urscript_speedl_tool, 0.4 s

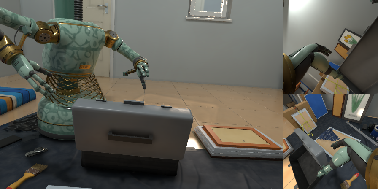R -287 133 612, 60 59 55, 38 39 -84, 81, tips 13 -10 103, 18 88 105, 3 90 105. L 21 140 779, 27 68 -68, 2 71 71, 75, tips 13 4 105, 18 -83 105, 3 -82 105. Camera 520, 2 25 97, 100 -6 0

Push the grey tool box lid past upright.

speedl(in_tool([0.002, -0.006, -0.005, 0.00, 0.00, 0.00]), a=5) # right
rq_move(0) # right
set_thumb([0.000, 0.000, 0.000]) # right
set_index([0.000, 0.000, 0.000]) # right
set_middle([0.000, 0.000, 0.000]) # right
speedl(in_tool([0.000, 0.000, 0.000, 0.00, 0.00, 0.00]), a=5) # left
rq_move(19) # left
set_thumb([0.000, 0.000, 0.000]) # left
set_index([0.000, 0.000, 0.000]) # left
set_middle([0.000, 0.000, 0.000]) # left
